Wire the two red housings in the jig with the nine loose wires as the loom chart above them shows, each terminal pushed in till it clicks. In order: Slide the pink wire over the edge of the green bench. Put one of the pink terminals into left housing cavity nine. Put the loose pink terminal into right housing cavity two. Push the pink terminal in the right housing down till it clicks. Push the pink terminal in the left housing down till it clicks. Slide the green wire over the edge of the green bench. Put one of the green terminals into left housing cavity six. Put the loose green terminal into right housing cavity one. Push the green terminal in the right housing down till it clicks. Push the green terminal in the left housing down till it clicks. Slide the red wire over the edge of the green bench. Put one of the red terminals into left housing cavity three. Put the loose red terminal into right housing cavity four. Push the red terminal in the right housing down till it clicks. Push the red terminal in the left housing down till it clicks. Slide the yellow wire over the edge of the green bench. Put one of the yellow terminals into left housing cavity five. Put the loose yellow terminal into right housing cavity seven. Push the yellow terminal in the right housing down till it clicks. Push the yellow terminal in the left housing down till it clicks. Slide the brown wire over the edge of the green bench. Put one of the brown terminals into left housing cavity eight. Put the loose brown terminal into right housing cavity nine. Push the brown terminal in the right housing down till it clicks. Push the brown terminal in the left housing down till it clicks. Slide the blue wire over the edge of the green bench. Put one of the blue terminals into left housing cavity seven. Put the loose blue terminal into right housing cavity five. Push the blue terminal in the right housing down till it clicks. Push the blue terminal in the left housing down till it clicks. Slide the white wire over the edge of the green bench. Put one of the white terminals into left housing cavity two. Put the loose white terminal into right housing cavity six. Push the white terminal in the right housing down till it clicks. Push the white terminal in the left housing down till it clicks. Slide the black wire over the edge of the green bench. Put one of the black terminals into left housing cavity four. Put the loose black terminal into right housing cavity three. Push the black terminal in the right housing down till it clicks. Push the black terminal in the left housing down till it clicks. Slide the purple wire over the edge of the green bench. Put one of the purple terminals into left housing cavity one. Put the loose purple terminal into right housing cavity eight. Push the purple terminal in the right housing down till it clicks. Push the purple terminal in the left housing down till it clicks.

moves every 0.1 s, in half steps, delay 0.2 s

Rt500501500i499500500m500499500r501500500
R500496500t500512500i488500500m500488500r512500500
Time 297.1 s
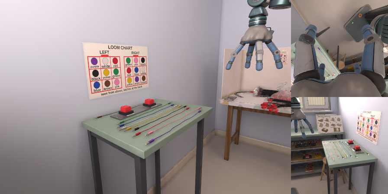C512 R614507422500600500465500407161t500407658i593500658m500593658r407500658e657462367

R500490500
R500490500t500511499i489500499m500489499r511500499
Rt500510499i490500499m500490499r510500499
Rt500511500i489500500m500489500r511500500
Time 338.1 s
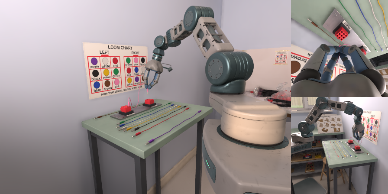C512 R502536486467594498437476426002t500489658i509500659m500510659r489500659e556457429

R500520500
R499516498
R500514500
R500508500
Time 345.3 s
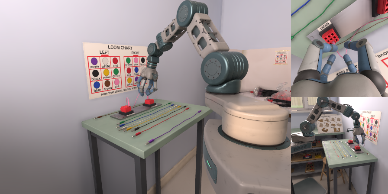C512 R496544488473595514415470543033t500479653i531500658m500531657r469500657e547454424

Rt500468509
R500536506t500468509
R502524506t500467508
R504506505t500466508
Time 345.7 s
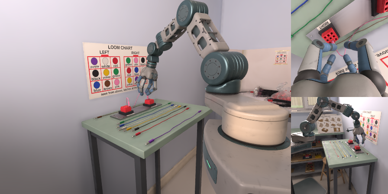C512 R495544489473595515415469543036t500476655i531500658m500531657r469500657e547454423

R505482502t500467506
R504460494500502500500
R487442475502506495500t500504499
R471446449501510487500t500521496
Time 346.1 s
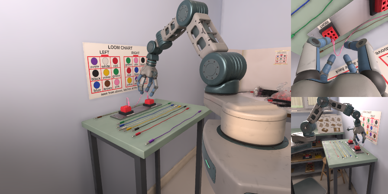C512 R496539489474595514415470544068t500444662i531500658m500531657r469500657e548453422

R457468429501514480500t500523496
R454484415501518474500
R452490409502520471500t500506498
R449490408502520471500
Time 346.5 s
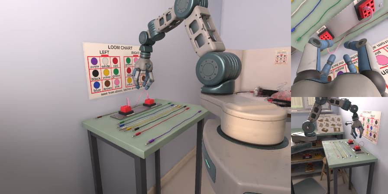C512 R487531473491598517417483554046t500467658i531500658m500531657r468500657e541448410

R450492410500520472500
R454498415500520472500
R468520437501516478500
R485544465501508487500
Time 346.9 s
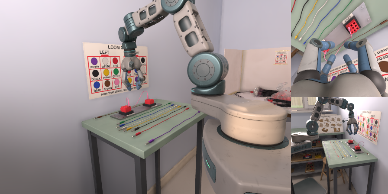C512 R479529457509598518423496564044t500468657i531500658m500531657r468500657e525448401

R498544490502504493500
R503534501
R507528506
R513524512
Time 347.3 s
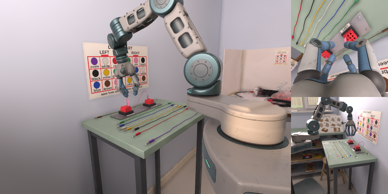C512 R477537452517597518426500567044t500468657i531500658m500531657r468500657e519450400

R510518511
R504512505
R501512502
R500514500
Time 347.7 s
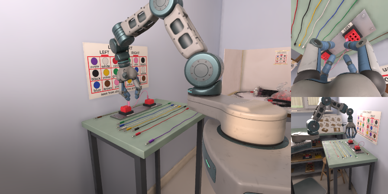C512 R479542454517597518426500567044t500468657i531500658m500531657r468500657e519450402

R499520498e503506508
R500526494
R502534495i506500502
R503540497i510500504
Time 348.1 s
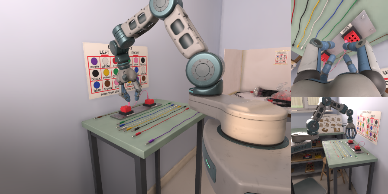C512 R479544453516597518426499567044t500468657i524500654m500531657r468500657e519451403

R509538497i515500507
Ri520500510
R510528505i525500513
R505528509i530500514
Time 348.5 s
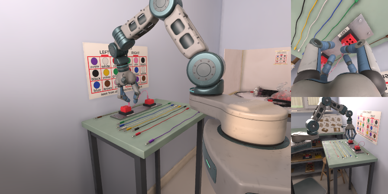C512 R477546452514597518425498567044t500468657i516500648m500531657r468500657e519451403

R506528511i533500515
R506526511i537500516
R506528511i539500515
R505530509i540500514
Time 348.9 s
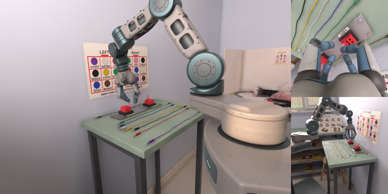C512 R477546452515597518426499567044t500468657i517500649m500531657r468500657e518452403

R503530509i541500513
R503514508i542500513
R503494508i543500512
R500468504501500497500i543500510
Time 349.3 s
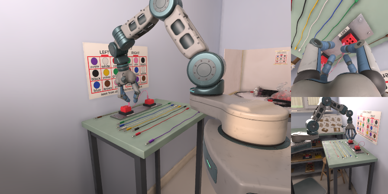C512 R478545452515597517426499567044t500468657i520500652m500531657r468500657e519451403

R497446497502502499500t500504500i515500507m500496500r505500500
R498442488509518507500i487500498
R503454480516534515500t500504500i472500495m500496500
R507476478520544520500t500504500i479500495m500496500r505500500
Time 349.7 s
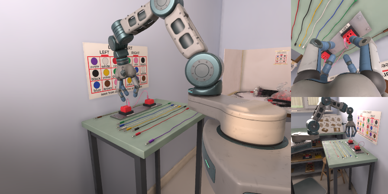C512 R477535452514597519430496571039t500471657i545500662m500529657r472500657e521449400

R509492478521550522500t500504500i488500497m500496500
R507500478521550522500t500504499i489500496m500493498r507500498
R507506478521548522500t500514494i475500488m500477489r523500489
R506510476522548524500t500505498i491500496m500492497r509500497
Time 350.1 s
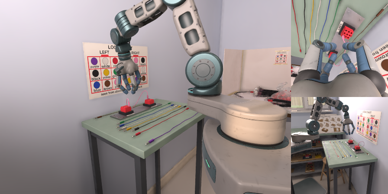C512 R479532448507595530460475588030t500476657i524500657m500524657r477500657e529444393

R506514476522550524500t500511495i484500492m500484492r516500492
R506520475521550522500t500493504i513500506m500511506r488500506e502498482
R506530475521548522500m500511505
R507550474521548522500
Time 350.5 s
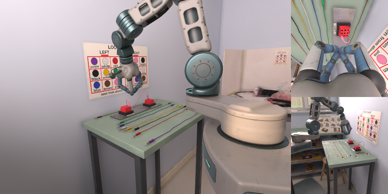C512 R480535443505590543500457590009t500485653i511500652m500513653r489500652e531443388

R506564470518544521500
R504560475514532516500
R505544483509522512500
R504524492r499500500
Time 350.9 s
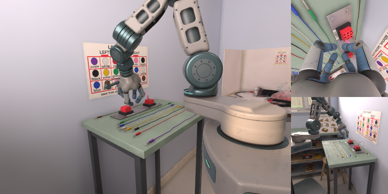C512 R481547438507584554533447578027t500477657i523500657m500523657r477500658e523444384

R501508497501504502500
hold
hold
R497516499
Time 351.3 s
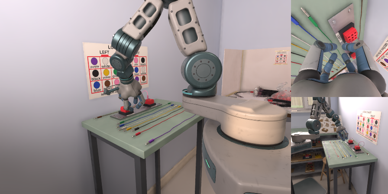C512 R482550437508583555539447575027t500477657i523500657m500523657r477500658e520445384

R497534497
R497540499
R500536500
R502528499
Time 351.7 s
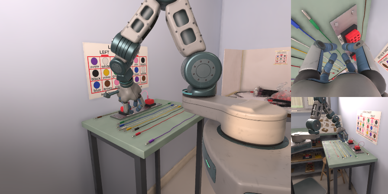C512 R481555436508583555538447575027t500477657i523500657m500523657r477500658e516447384

R499520496
R489510487
R476504475
R462502461t500497501
